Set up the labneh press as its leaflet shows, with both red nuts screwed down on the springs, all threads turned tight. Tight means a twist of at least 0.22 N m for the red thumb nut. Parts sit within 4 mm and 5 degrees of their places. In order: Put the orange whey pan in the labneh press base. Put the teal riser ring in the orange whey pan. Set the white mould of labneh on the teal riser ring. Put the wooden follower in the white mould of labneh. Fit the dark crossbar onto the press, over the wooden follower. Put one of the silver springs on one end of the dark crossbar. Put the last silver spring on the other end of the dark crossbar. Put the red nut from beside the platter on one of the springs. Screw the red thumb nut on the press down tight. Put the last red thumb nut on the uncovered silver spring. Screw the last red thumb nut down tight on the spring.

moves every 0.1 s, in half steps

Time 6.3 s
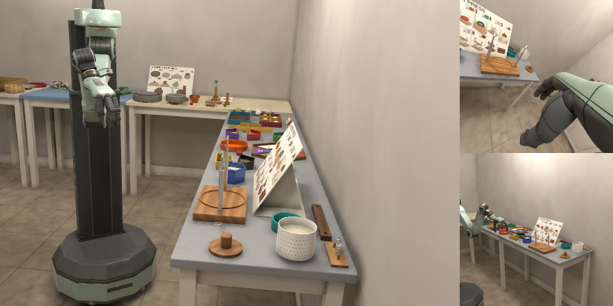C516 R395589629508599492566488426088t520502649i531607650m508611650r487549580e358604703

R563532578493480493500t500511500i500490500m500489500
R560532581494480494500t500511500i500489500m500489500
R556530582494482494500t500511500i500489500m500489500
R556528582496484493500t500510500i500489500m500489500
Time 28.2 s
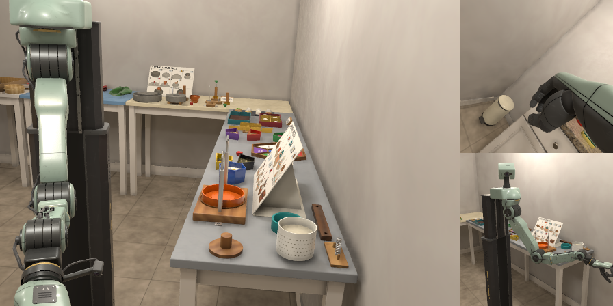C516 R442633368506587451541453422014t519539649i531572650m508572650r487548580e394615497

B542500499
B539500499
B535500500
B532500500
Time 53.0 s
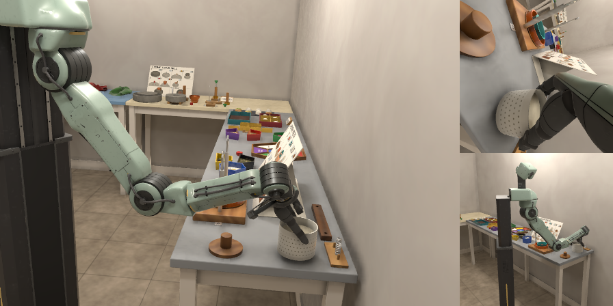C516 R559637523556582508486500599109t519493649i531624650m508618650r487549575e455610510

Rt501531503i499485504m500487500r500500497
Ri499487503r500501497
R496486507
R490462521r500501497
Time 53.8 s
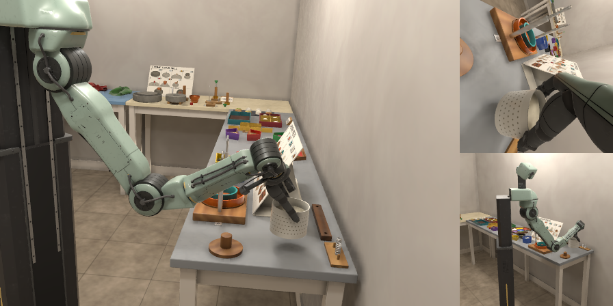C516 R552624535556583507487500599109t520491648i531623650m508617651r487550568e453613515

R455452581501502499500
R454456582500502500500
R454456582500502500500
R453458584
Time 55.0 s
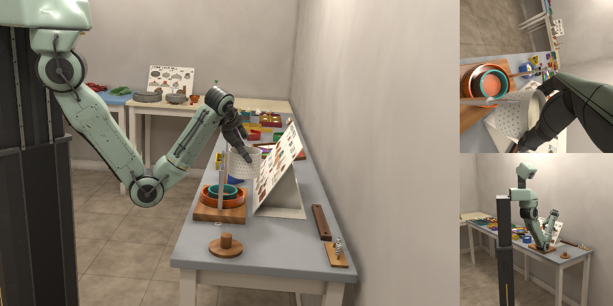C516 R518600589556582511480500598109t520492648i531623650m508617651r487551567e445618540

R432516559500490500500
R437546541t498533503i498488503m501489500r500501500
R450560523
R472558508
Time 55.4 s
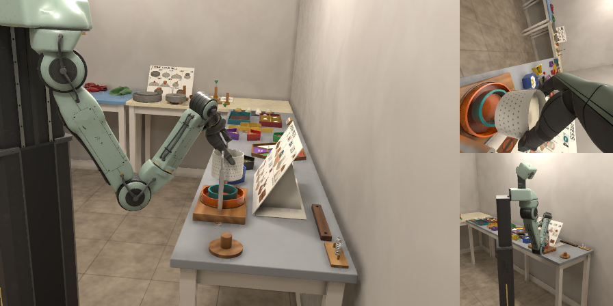C516 R505609600555582513476501597109t519492648i531622650m509617651r487552567e432624542

R490542501
R497520500
R497504500
hold
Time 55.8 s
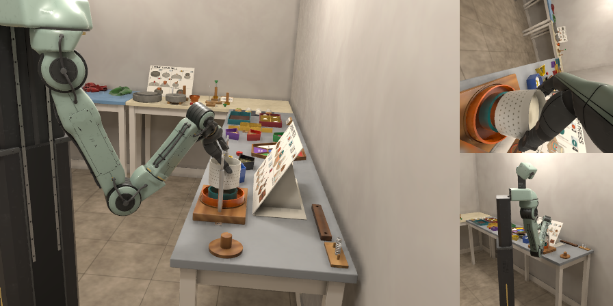C516 R503616600555582513476500597109t519492648i531622650m509618651r487552567e427626540

hold
hold
hold
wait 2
R497494500
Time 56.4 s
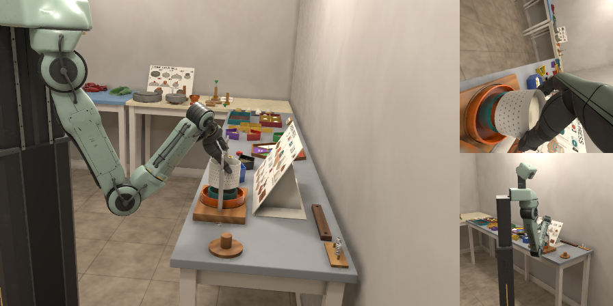C516 R503616600555582513476500597109t519492648i531622650m509618651r487552567e427626540

Rt500533503i498489503
hold
hold
Rm500486499
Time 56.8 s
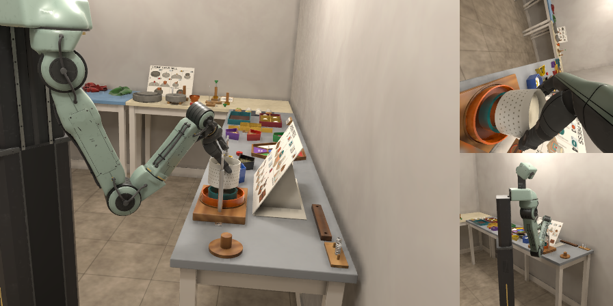C516 R503616600555582513476500597108t519494649i531623650m509619651r487552567e427626540

R496502498
R496506498
R497508497
R499508499
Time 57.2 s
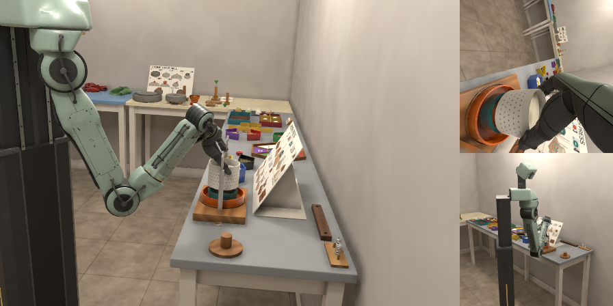C516 R503617600555582513476500597108t519494649i531623650m509619650r487552567e426627540

R499508499
R497506500
R497506500
R499508499
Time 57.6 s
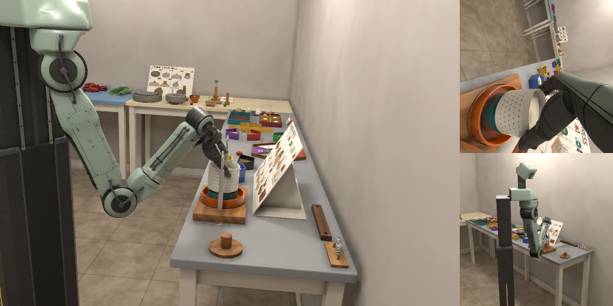C516 R503620600555582513476500597108t519494649i531623650m509619650r487552567e424627539

R499508499
R499506499
hold
hold
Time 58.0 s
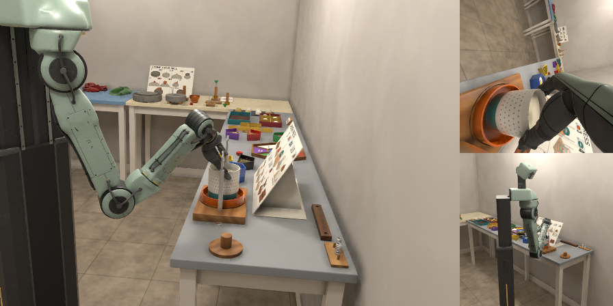C516 R503621600555582514476500597108t519494649i531623650m509619650r487552567e423628539

hold
Rt499516502i499498500m500498500
Rt495487496i502506498m501512498
Rt495486496m501512498
Rt495485495i503511495m501512497
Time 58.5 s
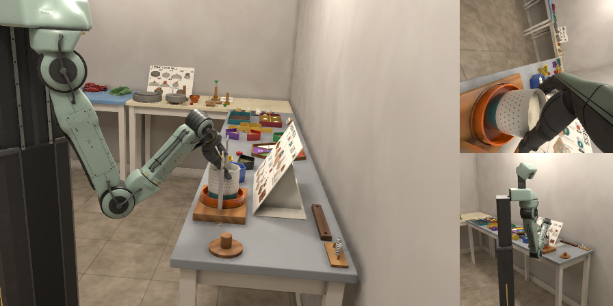C516 R503621600555582514476500597115t516486647i533628648m510628649r487552567e423628539

R500504500t498490496i500508496m499509498
Rt500498499i497506497m497505500
R500502500t501502501i496505498
Rt501504502i497505498m497502501
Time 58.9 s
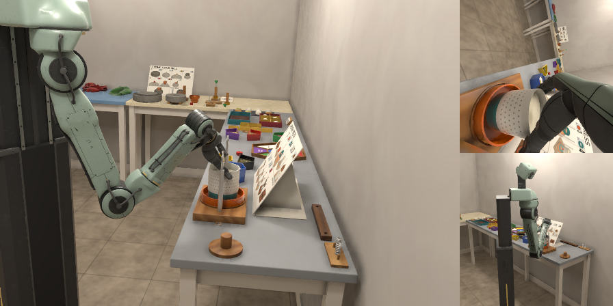C516 R503622600555582514476500597115t514479644i531632646m507637648r487552567e423628539

Ri498504498
hold
hold
R496478498
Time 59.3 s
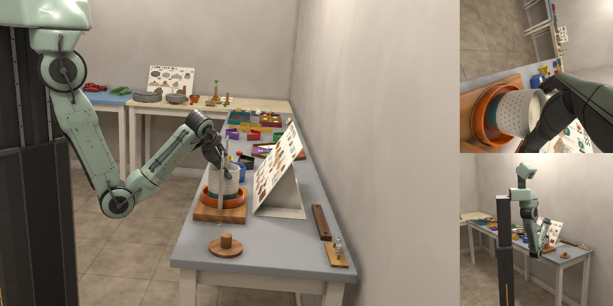C516 R503622600555582514476500597115t515481645i529636644m506639648r487552567e423628539

R492454497
R487446495
R485450495
R490468498
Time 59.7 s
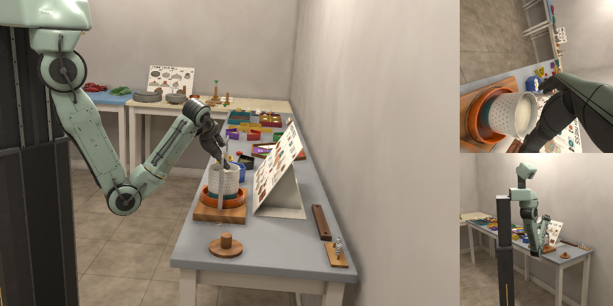C516 R500611599555582514476500597115t515481645i529636644m506638648r487552567e428626541

hold
R500500500
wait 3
Rt500501500i499499500m500498500
Rt501502501i497497502m499479501r500500501
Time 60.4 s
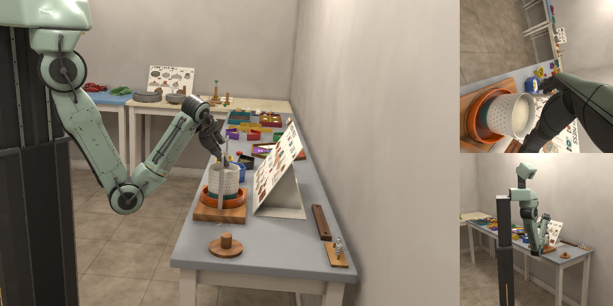C516 R500610599555582514476500597115t515481645i528636645m506638648r487552567e429625541

Rt503503502i494493503m500439489r500498504
Rt504504502i493491503m502424460r500497507
Rt503503502i494492503m503441444r500498509
Rm503475455r500498508
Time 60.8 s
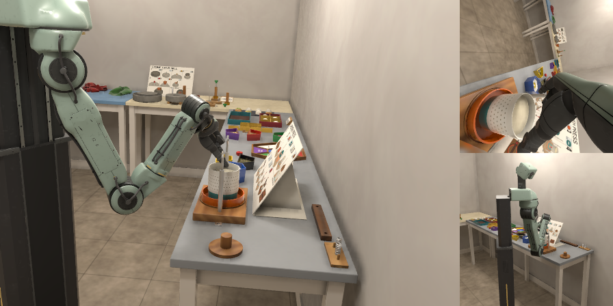C516 R500610599555582513476500597088t518486647i521627648m507558612r487549574e429625541

Rm501494479r500499506
Rm500499493r500500503
hold
hold
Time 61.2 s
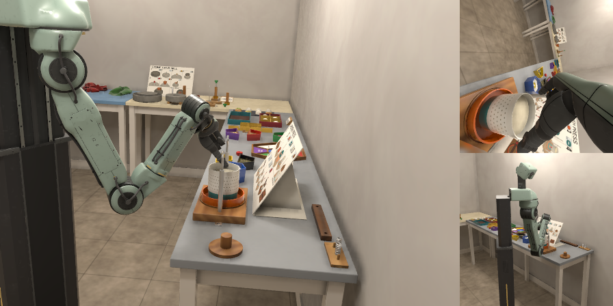C516 R500610599555582513476500597083t519487647i520625648m508553590r487548580e429625541

R478492482t500506501i500494501
R456486462500502500500t500510501i500490501
R449492438500506497500t500512501i500489501
R453500415500506497500t500511500i500490500
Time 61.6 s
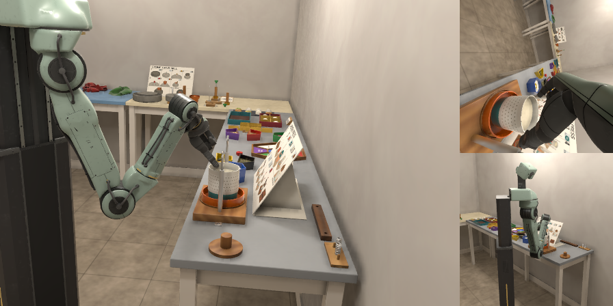C516 R491608589557581512478500598066t519498649i520614650m508553589r487549580e424628538

R466514403500506500500t500511500i500490500
R483526401499506501500t500511500i500489500
R497534401499506501500t500511500i500489500
R505536401499508501500t500511500i500489500
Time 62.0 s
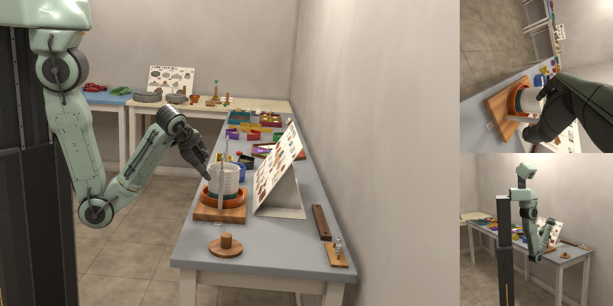C516 R488614566557581511483500598046t519512649i520600650m508553589r487549580e413631528

R512538403497514500500t500511500i500489500
R518538403497520500500t500508500i500495500
R524536406497528500500t500502500i500496500
R528534413499534499500t500498500i500501500
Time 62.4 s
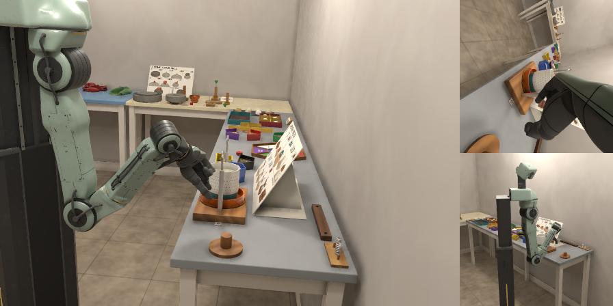C516 R492621545558581501499500600034t519520649i520592650m508553589r487549580e404632525

R532530426497536497500t500504500i500493500m500500499r500500499
R533528436497538497500t500501500i500499500m500500501r500500499
R537534440497538497500t500502500i500498500m500500501
R538542444499536499500i500502500m500500501r500500501
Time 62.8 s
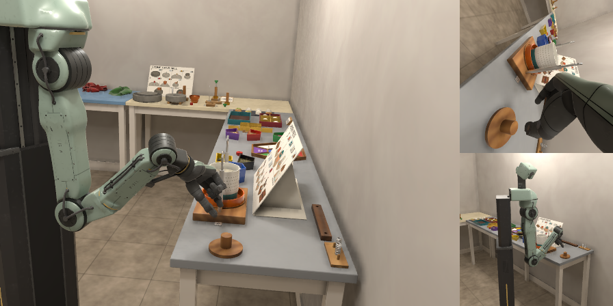C516 R500629530557580484527500596031t519521649i520590650m508552590r487549579e398633525

R532548456499528499500r500500501
R525548471497518497500
R514532486
R506514494
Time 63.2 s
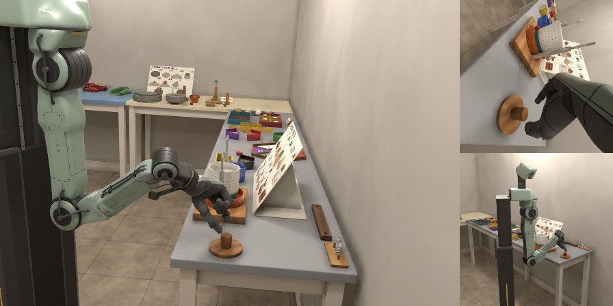C516 R504637525556580477537500593031t519521649i520591650m508552590r487549580e394633526

R501504499500502500500
R500502500
hold
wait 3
R503502500
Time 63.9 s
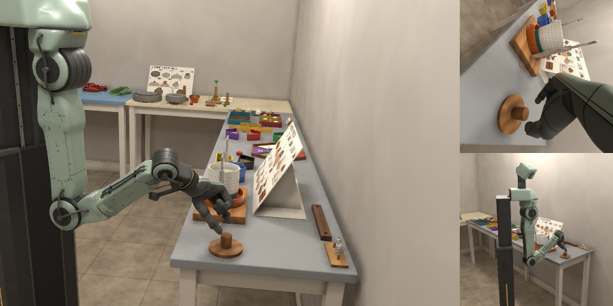C516 R505637524555580477538500592031t519521649i520591650m508552590r487549580e394633526

hold
R500500500
hold
hold
R506520497
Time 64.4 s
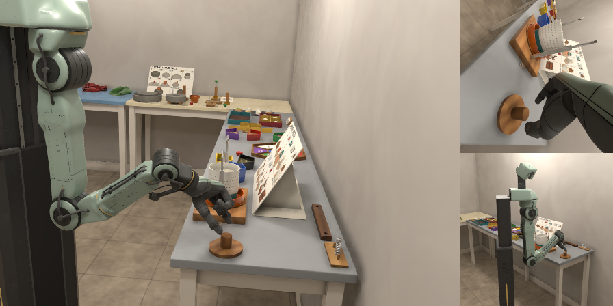C516 R505637524555580477538500592031t519521649i520591650m508552590r487549580e394633526

R510540493
R512544492
R509536495
R504520499
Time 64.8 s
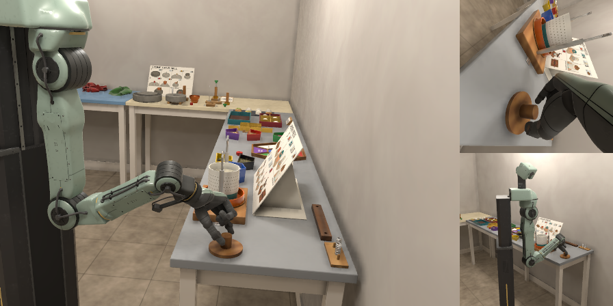C516 R507646523555580477538500592031t519521649i520591650m508552590r487549580e392633527

R501506499500500497500
hold
R500500500500500500500
Rt500502500i499499500
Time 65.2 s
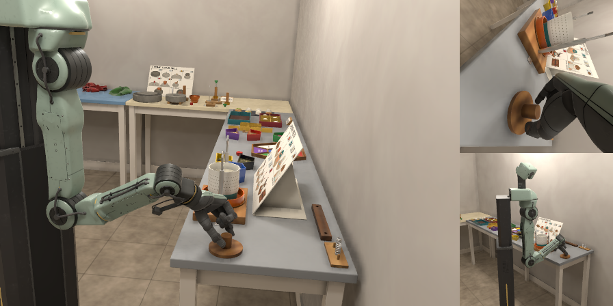C516 R507647523556580477538500593031t519521649i520591650m508552590r487549580e392633527

Rt500505500i499496500
Ri500496500
Rt500505500i500495500
Rt500504500i500495500
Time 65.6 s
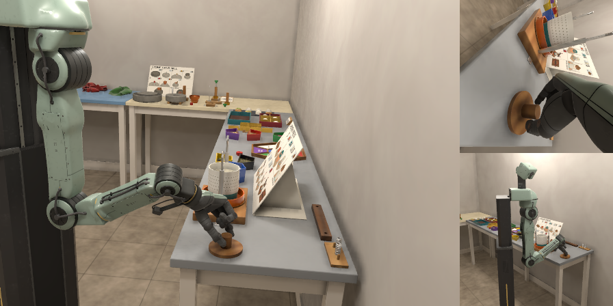C516 R507647523556580477538500593025t519526649i520587650m508552590r487549580e392633527

Rt500504500
Rt500504500i501495500
Rt500504500i501495500
Rt500504500i501495500
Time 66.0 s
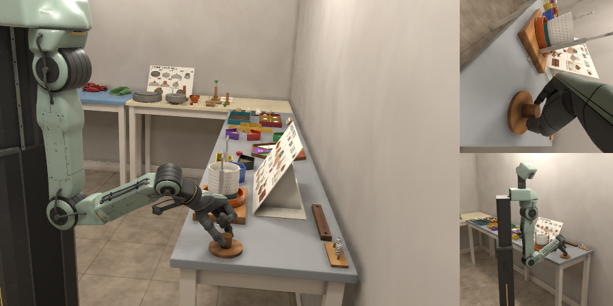C516 R507647523556580477538500593018t520530649i520582650m508552590r487549580e392633527

Rt500499500i500495500
Rt500506499i500495499m500500499r500500499
Rt501513497i501489497m500500496r500500496
Rt502520495i503484495
Rt502518495m500500496r500500496
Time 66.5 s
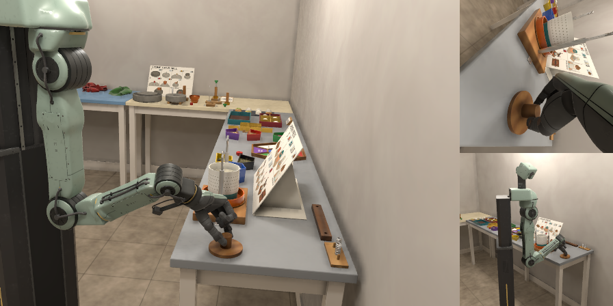C516 R507647523556580477538500593015t520532649i520579650m508553587r487549577e392633527

Rt501519495i502483495m500500496r500500497
Rm500500496r500500497
Rm500500496r500500497
R500494500m500500496r500501497
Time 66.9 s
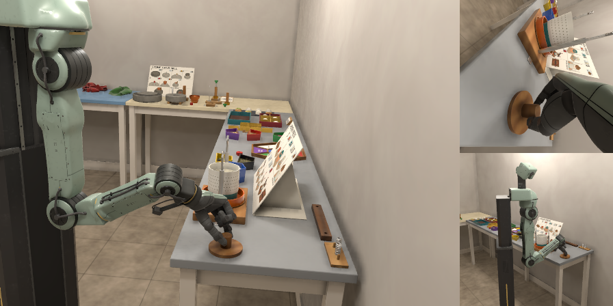C516 R507647523556580477538500593015t519532649i520579650m508553582r487549573e392633527

R501474501
R507450507500504500500m500500496r500501497
R519434523500510500500
R531428542500516500500m500501497r500501497
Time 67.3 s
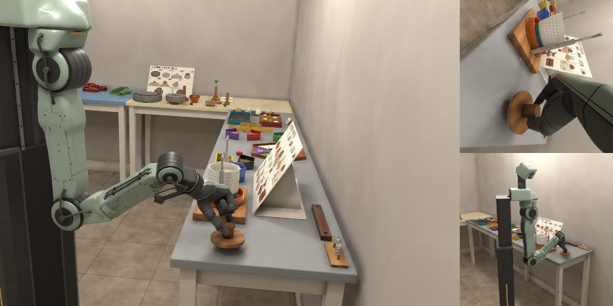C516 R509637525555580475541500591015t519532649i520579650m508553577r487550570e397633526

R537430559500516500500
R535436572500512500500
R531440576501510499500
R528440576501510499500
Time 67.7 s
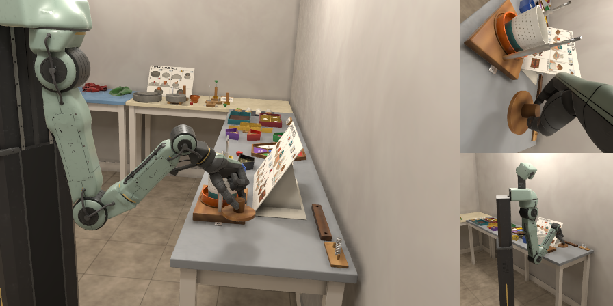C516 R517623540552580469551500586015t519532649i520579650m508554576r487551568e411631527

R528440576500510500500
R529440577500508500500
R525442578501506499500
R521444580501506499500
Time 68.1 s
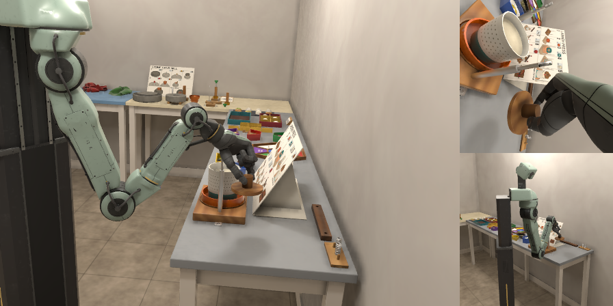C516 R523610557550579465557500582015t519532649i520579650m508554576r487551568e427627535

R512446582
R503448585
R489458587500496500500
R475468587500492500500
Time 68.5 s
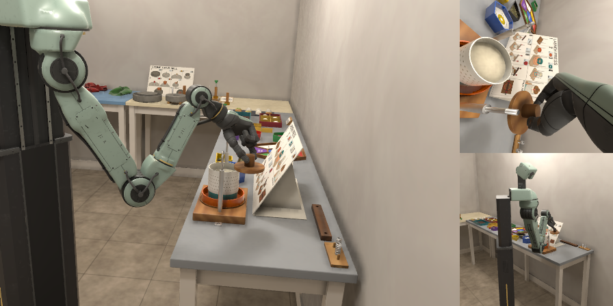C516 R524599576550579465558500582015t519532649i520579650m508554576r487551568e437621548

R455482581501484499500
R439496572501478499500
R430510563501478501500
R432524559501478501500
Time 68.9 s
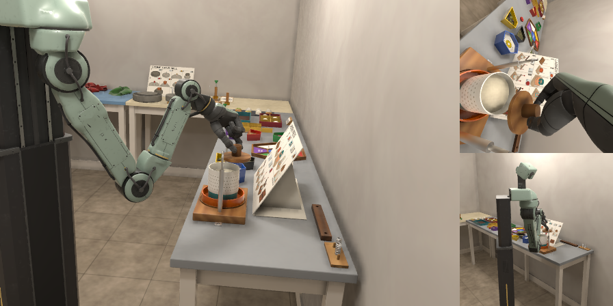C516 R511597593554579472546500589015t519532649i520579650m508554576r487551568e432621554

R449536543500484500500
R471540525500490500500
R486528511501494501500
R494512503
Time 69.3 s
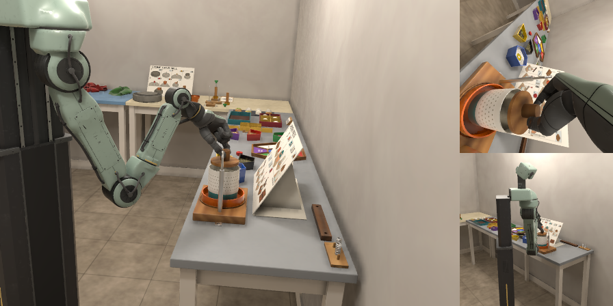C516 R504605600556579477538500593015t519532649i520579650m508554576r487551568e424625551

hold
R500500500
hold
hold
hold
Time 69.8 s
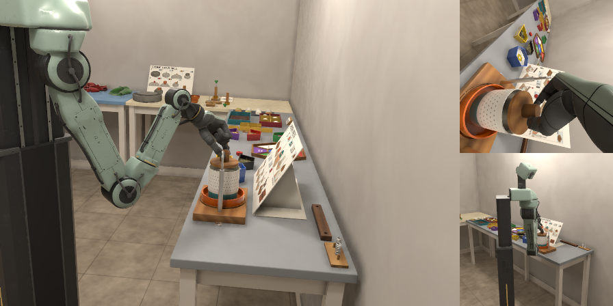C516 R503605600556580478538500593015t519532649i520579650m508554576r487551568e423625551

R500502500500500503500
R501506501498500504500
R501508501500500503500
R499510501
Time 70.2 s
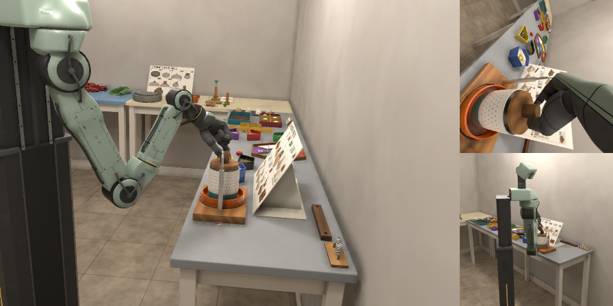C516 R504607601554581477538501593015t519532649i520579650m508554576r487551568e424625551

R499510499
R499510499
R500510500
R500510500
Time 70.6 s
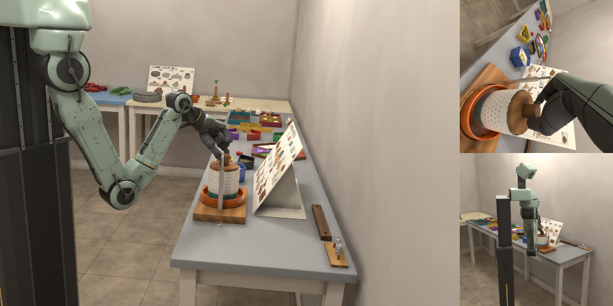C516 R504609600554581477538500593015t519532649i520579650m508554576r487551568e422626550

R500510500
R500510500
R499510499
R499510499
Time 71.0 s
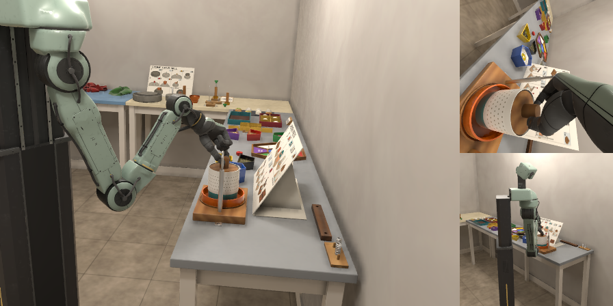C516 R503612600554581477538500593015t519532649i520579650m508554576r487551568e421627548

R500510500
R500512500
R500512500
R500508500
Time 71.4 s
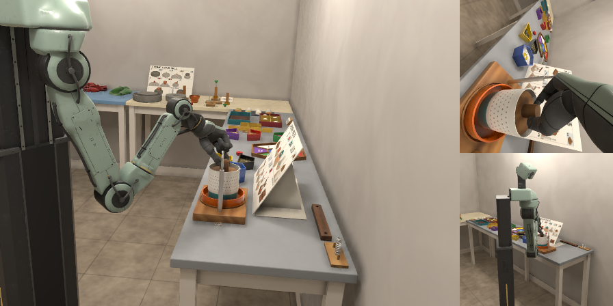C516 R504614600554581477538500593015t519532649i520579650m508554576r487551568e419628547

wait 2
Rt501510498i501491498r500501500
R500500500t500501500i500499500r500501500
Rt500499500i500501500r500499500
Rr500499500
Rt500499500i500501500
hold
Rt500496500i499504500
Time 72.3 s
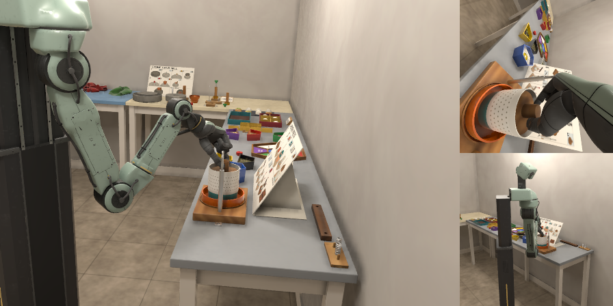C516 R504614600554581478538500593019t519530649i520582650m508554576r487550568e419628547

Rt500494500i499506500m500499506r500499505
Rm500498509r500498507
R500498500t501501500i500499500m500499510r500498508
R497484500t501500500i500501500m500500507r500499507
